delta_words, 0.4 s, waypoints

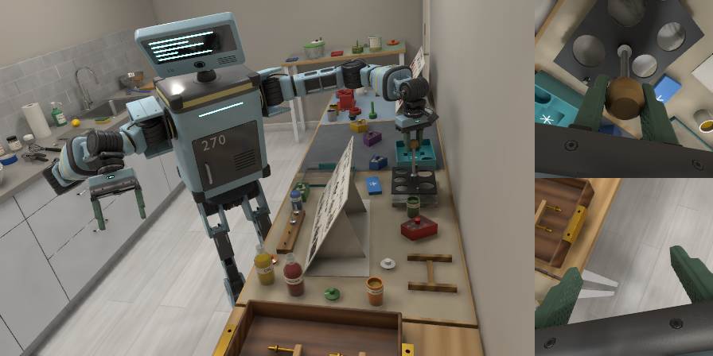R -452 482 846, 16 77 -62, -96 -1 -27, 90. L 407 633 1308, -2 100 4, -97 -1 -24, 32. Base. Camera 1682, -8 45 89, 98 17 0

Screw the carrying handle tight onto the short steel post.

R right 1 down 1 near 2 tipaway 0 L right 1 down 1 near 5 tipnear 1 cw 52 tipleft 2 close 3 B500500500
